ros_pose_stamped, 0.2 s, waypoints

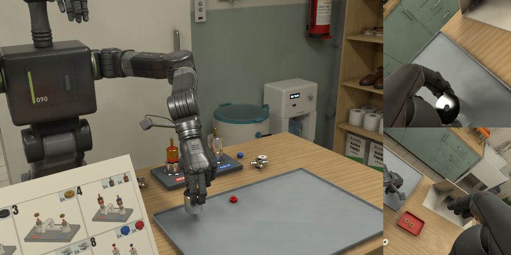R 436 39 1340, 0 0 -100, 100 0 0, 96, tips 15 -12 123, 21 106 124, 4 106 125, -13 107 122, -28 104 102. L 702 203 920, 0 0 -100, -98 18 0, 37, tips 15 -20 124, 24 -72 126, 6 -71 125, -10 -42 56, -22 -42 51. Camera 1453 -177 1402, -84 43 -34, 46 88 -4
right_pose: {position: {x: 0.4361, y: 0.0386, z: 1.3404}, orientation: {x: 0.707, y: 0.707, z: -0.001, w: 0.002}}
right_gripper: {position: 0.0960}
right_thumb: {thumb_x: 0.0149, thumb_y: -0.0119, thumb_z: 0.1231}
right_index: {index_x: 0.0211, index_y: 0.1056, index_z: 0.1242}
right_middle: {middle_x: 0.0039, middle_y: 0.1062, middle_z: 0.1253}
right_ring: {ring_x: -0.0125, ring_y: 0.1067, ring_z: 0.1216}
right_little: {little_x: -0.0282, little_y: 0.1044, little_z: 0.1022}
left_pose: {position: {x: 0.7021, y: 0.2029, z: 0.9196}, orientation: {x: 0.642, y: -0.767, z: 0.000, w: 0.001}}
left_gripper: {position: 0.0370}
left_thumb: {thumb_x: 0.0149, thumb_y: -0.0196, thumb_z: 0.1241}
left_index: {index_x: 0.0236, index_y: -0.0719, index_z: 0.1257}
left_middle: {middle_x: 0.0065, middle_y: -0.0713, middle_z: 0.1253}
left_ring: {ring_x: -0.0101, ring_y: -0.0420, ring_z: 0.0563}
left_little: {little_x: -0.0218, little_y: -0.0416, little_z: 0.0509}

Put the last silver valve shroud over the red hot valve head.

right_pose: {position: {x: 0.4356, y: 0.0388, z: 1.3406}, orientation: {x: 0.707, y: 0.707, z: 0.000, w: 0.003}}
left_pose: {position: {x: 0.6714, y: 0.2117, z: 0.9360}, orientation: {x: 0.648, y: -0.761, z: 0.000, w: 0.001}}
left_gripper: {position: 0.0224}
left_thumb: {thumb_x: 0.0163, thumb_y: -0.0416, thumb_z: 0.1191}
left_index: {index_x: 0.0221, index_y: -0.0605, index_z: 0.1234}
left_middle: {middle_x: 0.0063, middle_y: -0.0609, middle_z: 0.1221}
left_ring: {ring_x: -0.0100, ring_y: -0.0434, ring_z: 0.0556}
left_little: {little_x: -0.0214, little_y: -0.0416, little_z: 0.0507}
